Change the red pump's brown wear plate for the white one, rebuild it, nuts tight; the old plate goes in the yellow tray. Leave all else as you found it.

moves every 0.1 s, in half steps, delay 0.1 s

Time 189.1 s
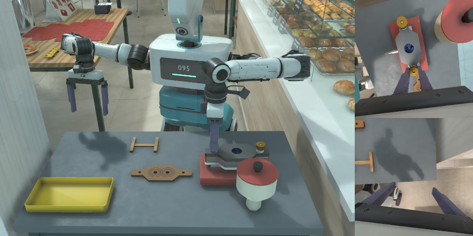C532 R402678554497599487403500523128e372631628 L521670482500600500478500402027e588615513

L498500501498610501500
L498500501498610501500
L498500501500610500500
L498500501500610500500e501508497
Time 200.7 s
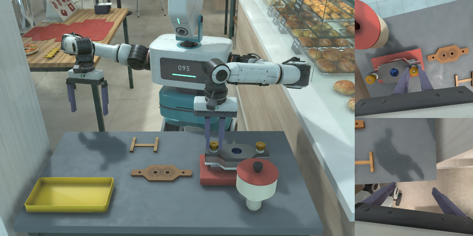C532 R402678554497599487403500523128e372631628 L521671482500600500402500520030e588621511

L502500499500436500500
L500500500500396500500
L500502500500388500500
L500500500500388500500e500484506
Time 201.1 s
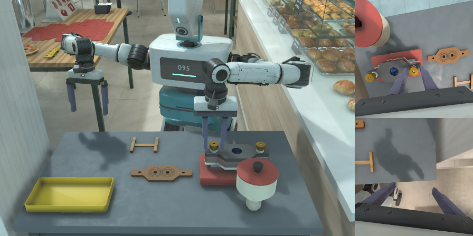C532 R402678554497599487403500523128e372631628 L521671482500600500400500494042e588620511

L500498500500388500500
L501500502501388502500
L500502500501388502500e503486507
L500500500500390500500
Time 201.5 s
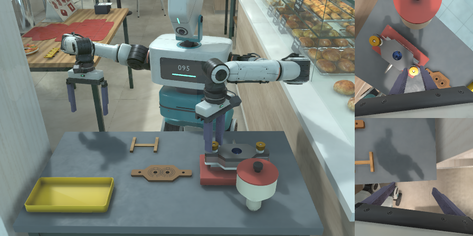C532 R402678554497599487403500523128e372631628 L521671482500600500446500416042e589617513

L500498500500390500500
L500500500500388500500
L500500500500388500500e501482508
L500500500500390500500
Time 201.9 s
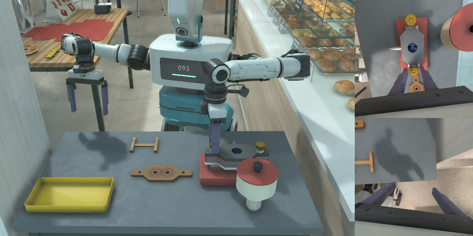C532 R402678554497599487403500523128e372631628 L521671482500600500516500401042e588615514

L500500500500390500500
L500500500500388500500
L500500500500388500500e500480511
L500500500500388500500
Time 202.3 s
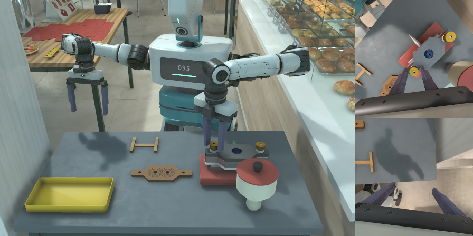C532 R402678554497599487403500523128e372631628 L521671482500600500584500446042e588611515

L500500500500388500500
L500500500500390500500
L500498500500390500500e496478512
L500500500500388500500
